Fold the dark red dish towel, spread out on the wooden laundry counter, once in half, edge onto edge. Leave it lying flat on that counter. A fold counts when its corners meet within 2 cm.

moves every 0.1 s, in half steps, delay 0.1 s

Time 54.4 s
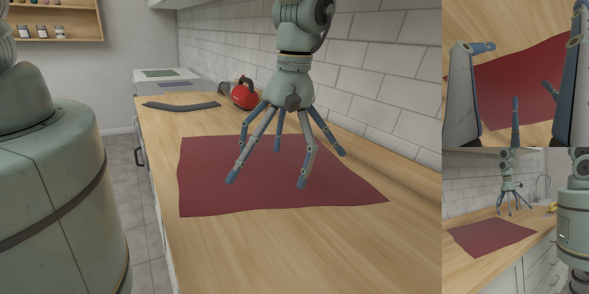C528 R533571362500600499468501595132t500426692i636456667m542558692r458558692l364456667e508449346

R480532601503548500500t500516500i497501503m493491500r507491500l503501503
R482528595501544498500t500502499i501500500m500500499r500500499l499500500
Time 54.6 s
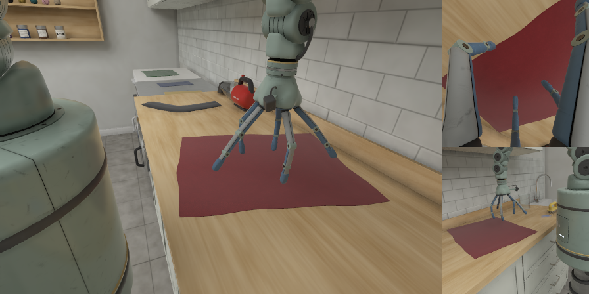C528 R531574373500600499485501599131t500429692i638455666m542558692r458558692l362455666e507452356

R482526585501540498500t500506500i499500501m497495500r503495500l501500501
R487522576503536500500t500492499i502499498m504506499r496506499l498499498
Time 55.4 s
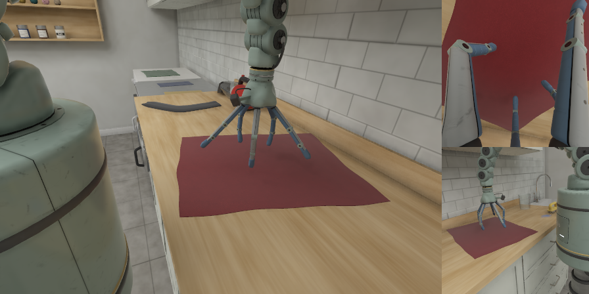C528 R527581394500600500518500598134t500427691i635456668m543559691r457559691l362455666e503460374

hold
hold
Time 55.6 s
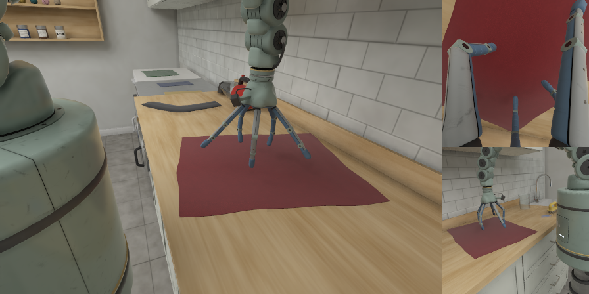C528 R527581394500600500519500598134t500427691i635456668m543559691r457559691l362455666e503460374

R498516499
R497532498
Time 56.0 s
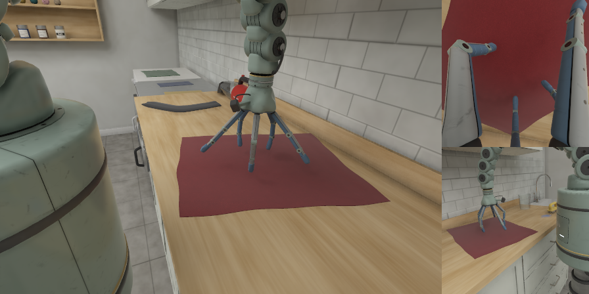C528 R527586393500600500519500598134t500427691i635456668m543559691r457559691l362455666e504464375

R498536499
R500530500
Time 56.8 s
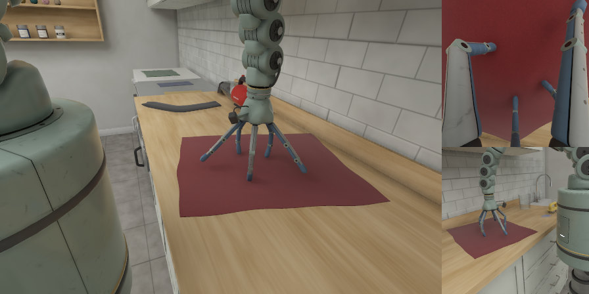C528 R527591393500600500519500598134t500426691i635456668m543559691r457559691l362455666e505468376

R499518502r499502501
R491512511t500500501
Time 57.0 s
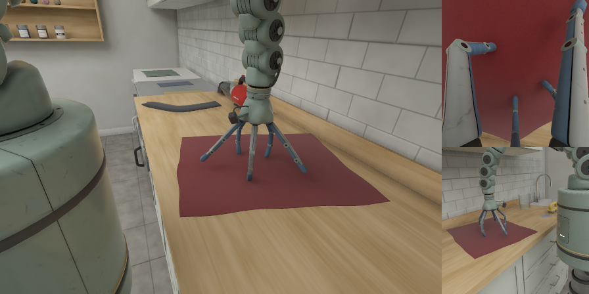C528 R527591393500600501519499598134t500426691i635456668m543559691r457559691l362455666e505468375

R483506525
R471506541497502500500m502503501
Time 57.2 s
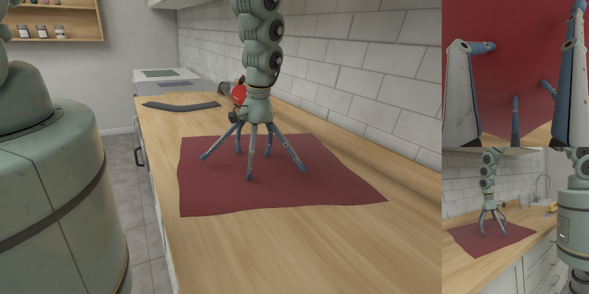C528 R525591396500600501519499598135t500424691i635456668m542558692r456560692l362455666e504468377

R463506550t500503501
R461506556498502499500m503504500
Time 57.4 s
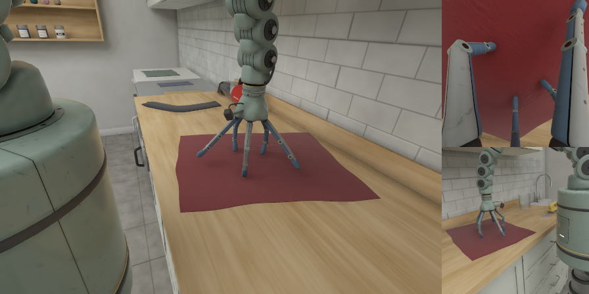C528 R522591401500600501519500598134t500426692i635456668m542558692r456560692l362455666e501468381

R460506558498504499500
R460508558
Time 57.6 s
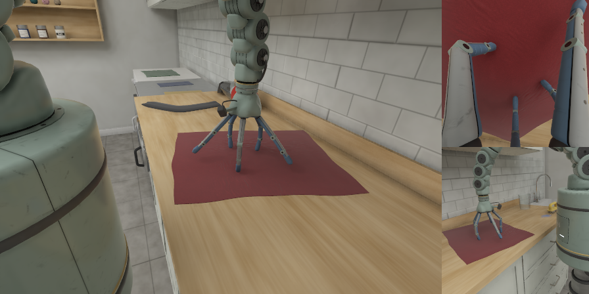C528 R518591407500600500521500598135t500426692i635456668m543559692r456560692l362455666e498468386

R460508558500502500500t500502500r500499499
R460506558500502500500m503504499
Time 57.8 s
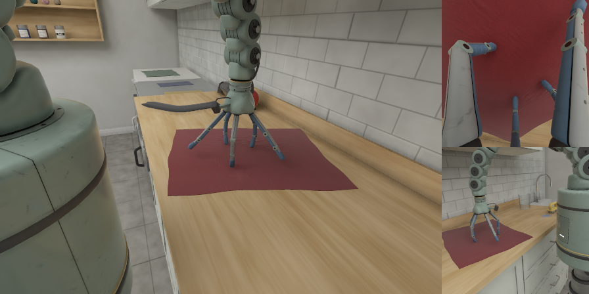C528 R514591413500600500521500598135t500426692i635456668m543559692r456560692l362455666e494469390

R459506559
R459506559500502500500t500502500
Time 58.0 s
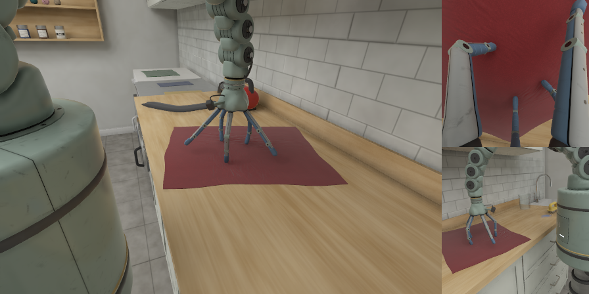C528 R510591419500600500522500598135t500426692i635456668m544560692r457560691l362455666e491470394

R459506556500502500500
R460506555
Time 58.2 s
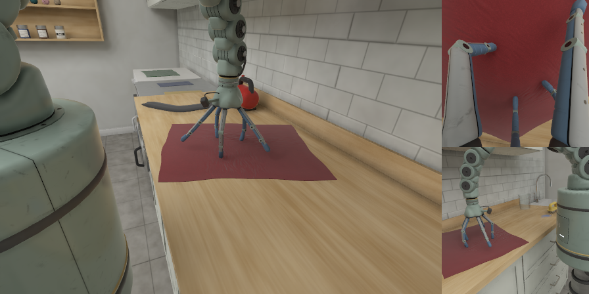C528 R506591425500600500523500597135t500427692i635456668m544560691r457560691l362455666e487471398

R461506556
R465506551
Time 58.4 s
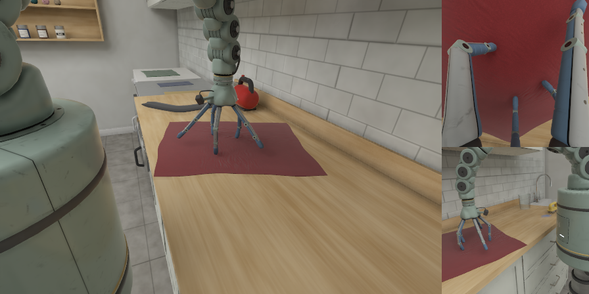C528 R503591431500600500523500597135t500426691i635456668m544560691r457560691l362455666e484473402

R470506542r500500501
R476506534500502500500
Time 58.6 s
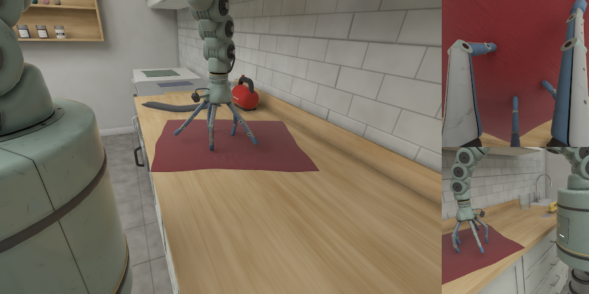C528 R500591435500600500523500597136t500427691i635456668m544560691r456560691l362455666e482474404

R481506528m502502501
R486506515
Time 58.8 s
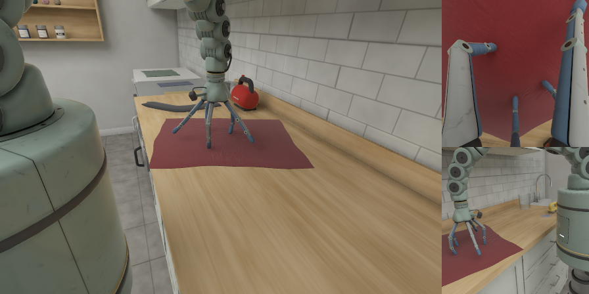C528 R498591438500600500524500597136t500427691i635456668m544560691r456560692l362455666e480475406

Rt500501500
hold
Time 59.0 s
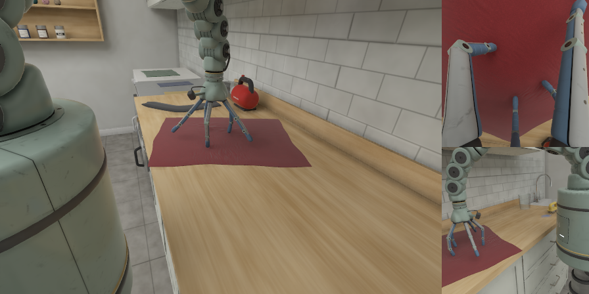C528 R498591439500600500524499597136t500427691i635456668m544560692r456560692l362455666e480475406

Rm501501500
Rr501499500
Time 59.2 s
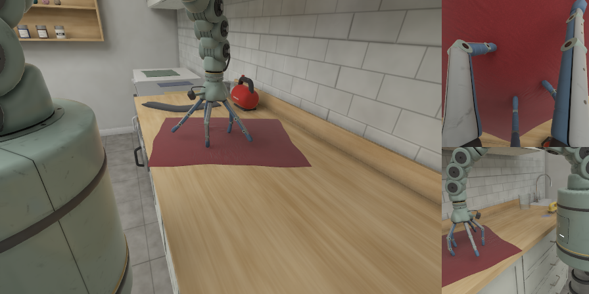C528 R498591439500600501524499597136t500427691i635456668m544560692r456560692l362455666e480475406

R497500498e500500500
R497488498e499486502
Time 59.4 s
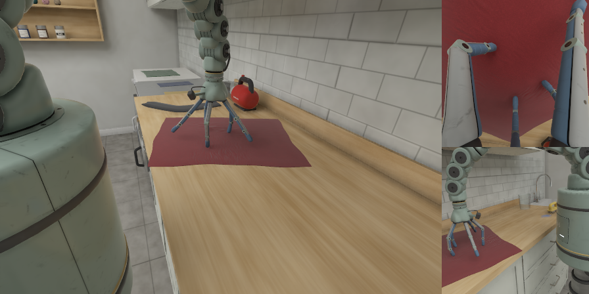C528 R497591439500600500524500597135t500427691i635456668m544561692r457559692l362455666e480475406

R498472499t500499500m500500499e500470500
R498456499m499499500e500456500
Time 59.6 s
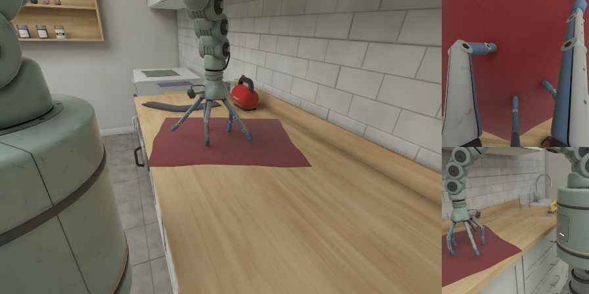C528 R497588439500600500524500597135t500427691i635456668m544561692r457559692l362455666e480472406

R501446498e500448497
R498442499r500501500e498444499
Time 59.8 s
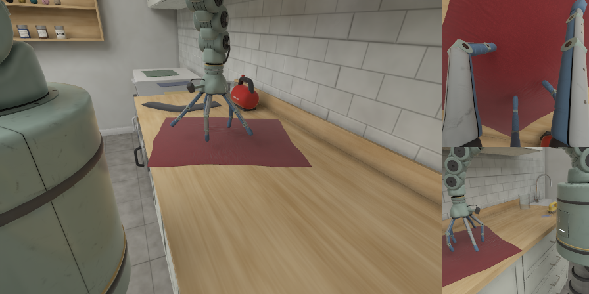C528 R497582439500600500524500597135t500426691i635456668m544560692r457559692l362455666e480466406

R498446499e498448499
R500454500e500454500
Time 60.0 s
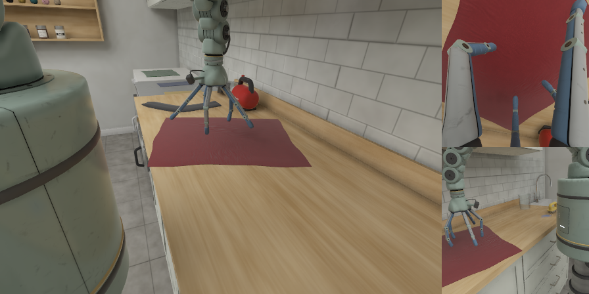C528 R497576439500600500524500597135t500426691i635456668m544560692r457559692l362455666e479460406

R500460500e502458501
R500456500e500456500
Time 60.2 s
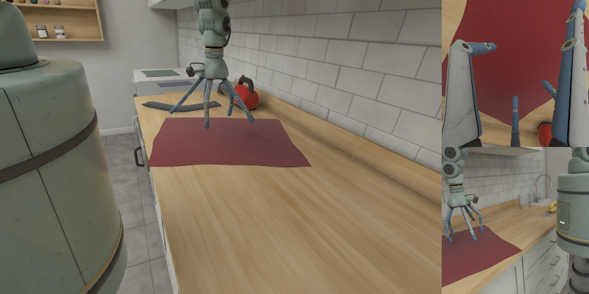C528 R497571439500600500524500597135t500426691i635456668m544560692r457560692l362455666e480456406

R500456500e500458500
R500460500e500460500
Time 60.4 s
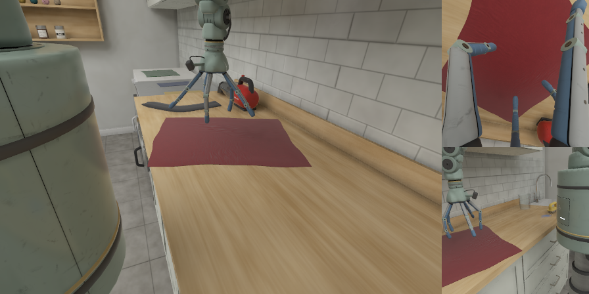C528 R497566439500600500524500597135t500426691i635456668m544560692r457560692l362455666e479451406

R500462500e502460501
R500458500e500456500
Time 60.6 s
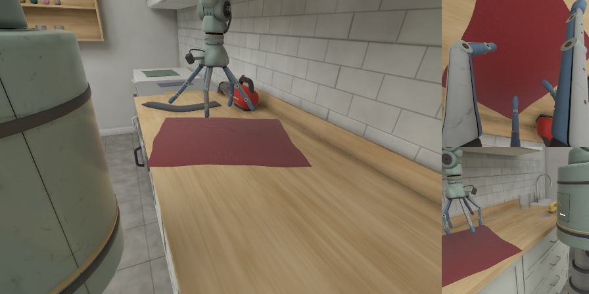C528 R497562439500600500524500597135t500426691i635456668m544560692r457560692l362455666e480447406

R500456500e500456500
R500462500e500460500
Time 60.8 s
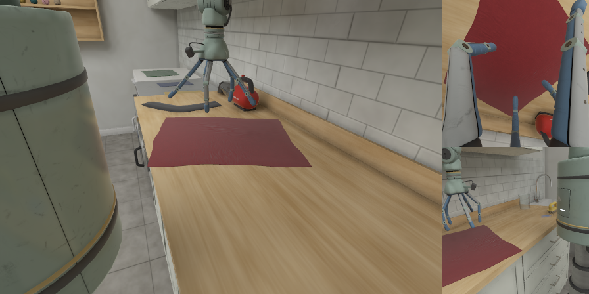C528 R497558439500600500524500597135t500426691i635456668m544560692r457560692l362455666e480442406

R500474500e502472501
R500488500
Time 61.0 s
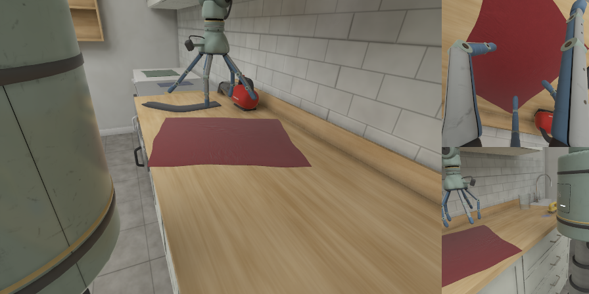C528 R497555439500600500524500597135t500426691i635456668m544560692r457560692l362455666e480439406

R500496500
hold
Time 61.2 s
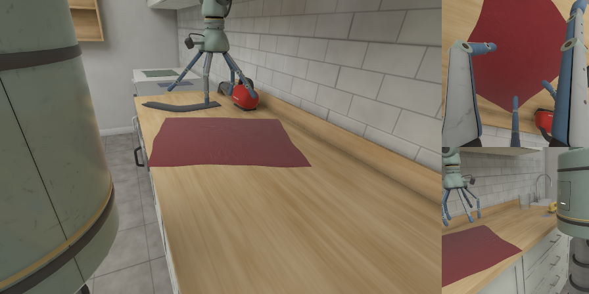C528 R497555439500600500524500597135t500426691i635456668m544560692r457560692l362455666e480438406

hold
hold
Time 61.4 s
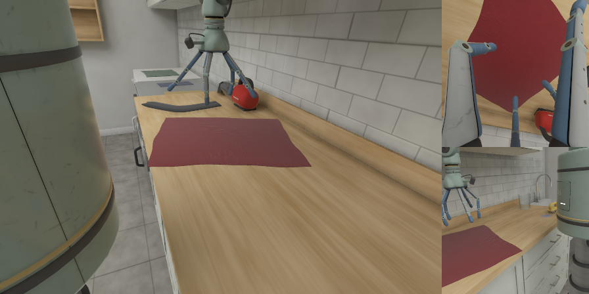C528 R497554439500600500524500597135t500426691i635456668m544560692r457560692l362455666e480438406

R482512484502508497500t500501500i503499497r500499500
R464524465505518494500t500507500m496495500r504495500
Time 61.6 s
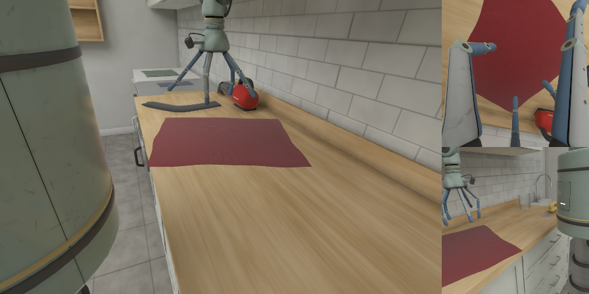C528 R496555438501600501526499597135t500427691i635456668m544560692r457560692l362455666e478438406

R448534449505526491500t500512500m494491500r507491500
R443538443506530489500m494491500r507491500
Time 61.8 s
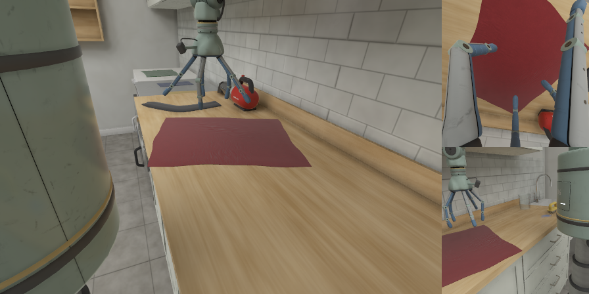C528 R491559432504600502534497594123t500433691i635456668m540555692r460555692l362455666e473437405

R438542436509534489500t500506500m493491500r507491500
R434544431509536489500t500503500m493491500r507491500
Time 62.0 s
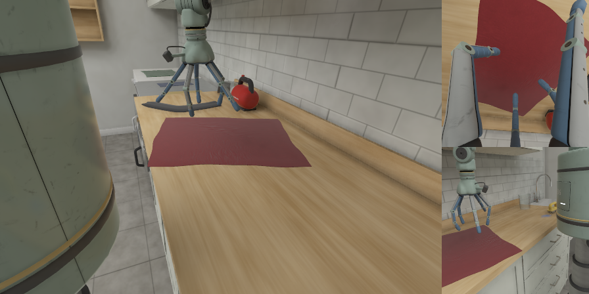C528 R484563426508600505546492589110t500439691i635456668m536550692r464549692l362455666e465437404

R434544431510534490500t500504500m493491500r507491500
R435544434510534490500t500506500m493490500r507490500
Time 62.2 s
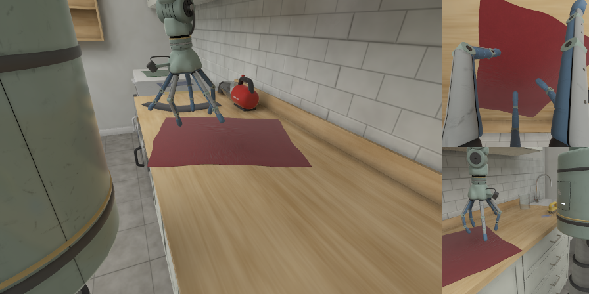C528 R478568419513599507556487582099t500441691i635456668m532544692r469543692l362455666e458439404

R433544433510536490500t500508500m493490500r507490500
R435544434513534490500t500510500m493490500r507490500
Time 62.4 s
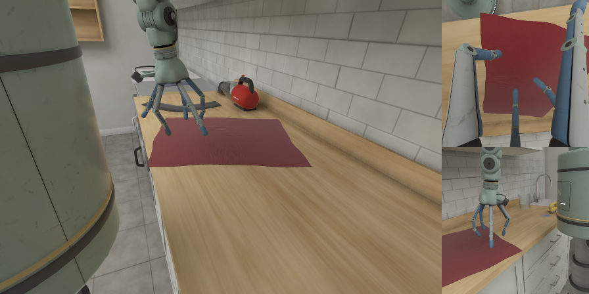C528 R471573412518598509566481573085t500445691i635456668m527538692r473537692l362455666e450444404

R438540436512532491500t500512500m493490500r507491500
R441536439512530491500t500512500m497495500r503495500
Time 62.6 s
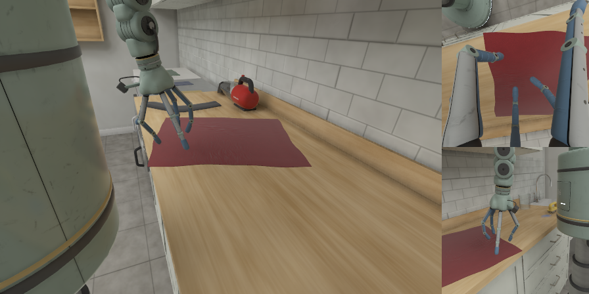C528 R465577405522597511574476563071t500453691i635456668m523532692r478531692l362455666e444449403

R446532445513526493500t500512500m497496500r502497500
R451530446511524496500t500503499m497496499r503496499
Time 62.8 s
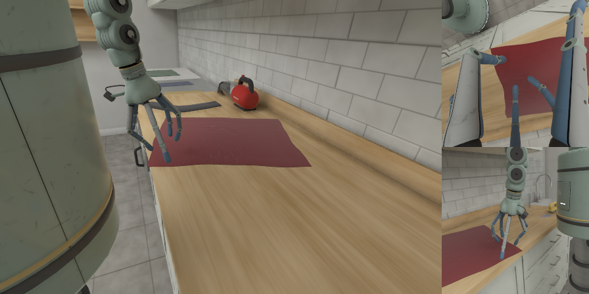C528 R459581399527595513579471554062t500461691i635456668m521529692r479529692l362455666e440455403

R459524458510522497500t500514496i499500500m490487496r509487496l505502505
R464520465508518496500t500501500i503499497m499499500r501499500l500500499
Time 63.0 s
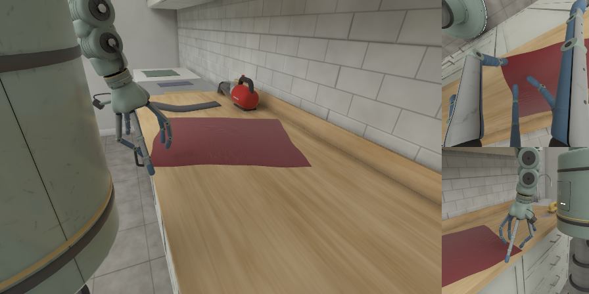C528 R455583395529595515583468546051t500464690i634456670m518524691r483524690l363455666e437460401

R479512478t500511498i502499498m496495498r504495498l503501502
Rt500496502i505498495m505507502r495507502l497499497
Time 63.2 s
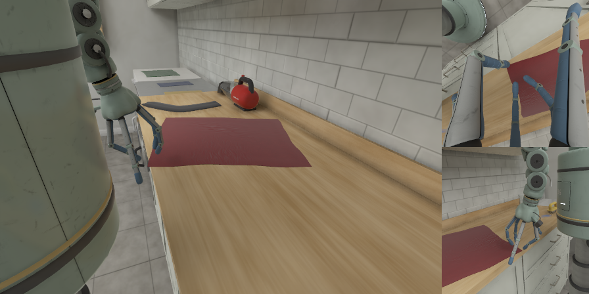C528 R452585392531594515584465542046t500468690i633457670m517523690r484523690l367457671e435463400

Ri505498495l497499497
R499500502500500500500l497499497
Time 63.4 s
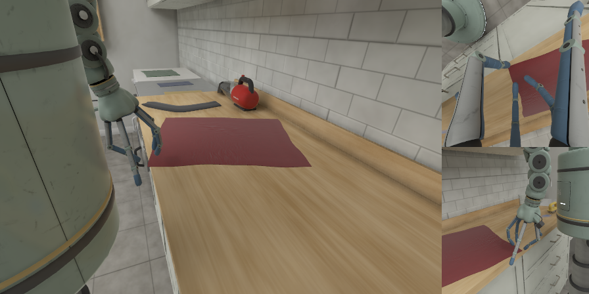C528 R452585392531594515584466542052t500467691i633457671m519526691r481526691l367457670e436463400

Ri505498495l495498495
Ri505498495l495498495
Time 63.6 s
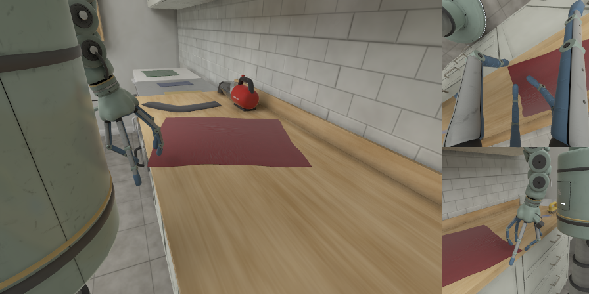C528 R452585392531594515584465542056t500466691i634456669m520527692r480527691l369458673e435463401

R500502500l495498495
R498514499501500498500l495498495
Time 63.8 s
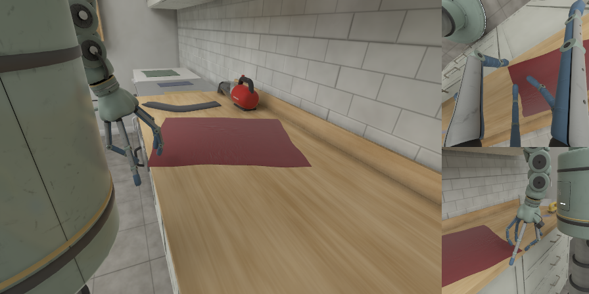C528 R452585392531594515584466542056t500466691i635456669m520527692r480527691l368457671e435463401

R496528499i505498495l495498495
R496532499501500498500l495498495
